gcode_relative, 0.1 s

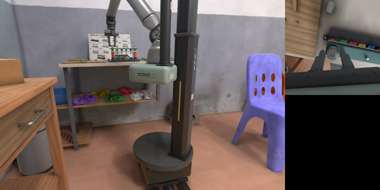R 560 -164 940, 0 0 -100, -46 -89 0, 37. Base. Camera -402 906 876, 51 -82 -26, -85 -52 -1

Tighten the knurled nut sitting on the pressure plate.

G91 G1 X0.0 Y0.0 Z0.0 A0.1 B0.0 C6.4 S42.5
